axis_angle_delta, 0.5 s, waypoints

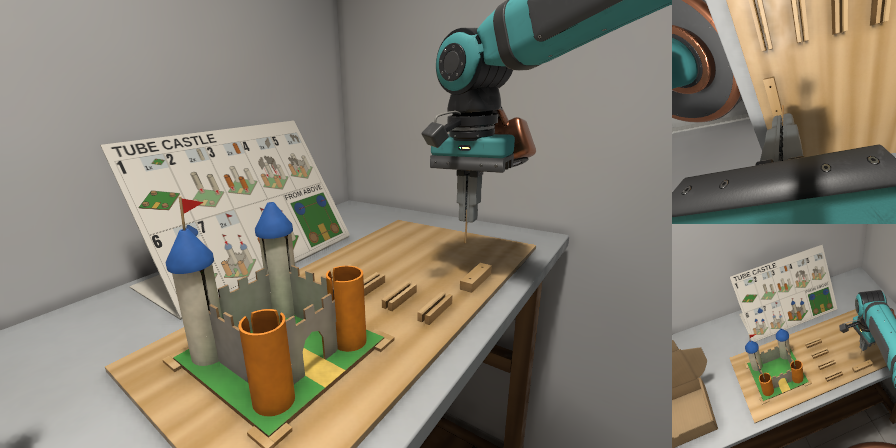R 448 -196 122, 0 0 -100, 99 -12 0, 2. Camera 292 397 313, 54 -78 -32, -83 -55 -7

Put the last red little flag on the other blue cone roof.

position: 11.6 13.0 9.1; rotation: 0.04 0.12 -0.99 0.5; gripper: 0.0
